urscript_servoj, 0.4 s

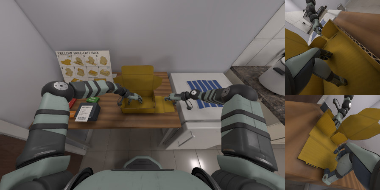R joints 101 27 1 70 -52 -25 -71, 546 -210 8, 9 25 -97, 32 91 26, 35, tips 11 5 92, 13 70 92, 5 36 62, -9 34 56. L joints 99 23 47 79 12 -26 -97, 536 56 14, -1 -4 -100, -18 98 -3, 81, tips 13 9 103, 18 -89 104, 4 -88 106, -11 -90 102. Torso joints 757. Base. Head 0 52. Camera 125 -2 634, 62 0 -78, 0 -100 0
servoj([1.7640, 0.4678, 0.0187, 1.2199, -0.9104, -0.4376, -1.2400]) # right
rq_move(143) # right
set_thumb([0.011, 0.005, 0.092]) # right
set_index([0.013, 0.070, 0.092]) # right
set_middle([0.005, 0.036, 0.062]) # right
set_ring([-0.009, 0.034, 0.056]) # right
servoj([1.7264, 0.4011, 0.8166, 1.3822, 0.2053, -0.4475, -1.6872]) # left
rq_move(0) # left
set_thumb([0.013, 0.009, 0.103]) # left
set_index([0.018, -0.089, 0.104]) # left
set_middle([0.004, -0.088, 0.106]) # left
set_ring([-0.011, -0.090, 0.102]) # left
set_torso([0.757])
set_base([0.000, 0.000, 0.0000])
set_head([-0.0007, 0.9000])

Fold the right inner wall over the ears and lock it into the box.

servoj([1.7240, 0.5294, 0.0886, 1.1972, -1.0033, -0.4536, -1.2330]) # right
rq_move(199) # right
set_thumb([0.016, 0.012, 0.090]) # right
set_index([0.013, 0.069, 0.092]) # right
set_middle([0.005, 0.036, 0.063]) # right
servoj([1.7077, 0.3762, 0.8039, 1.3524, 0.2217, -0.4570, -1.6839]) # left
set_thumb([0.012, 0.006, 0.104]) # left
set_middle([0.002, -0.092, 0.107]) # left
set_ring([-0.010, -0.090, 0.102]) # left
set_base([0.000, 0.000, -0.0002])
set_head([-0.0018, 0.8971])
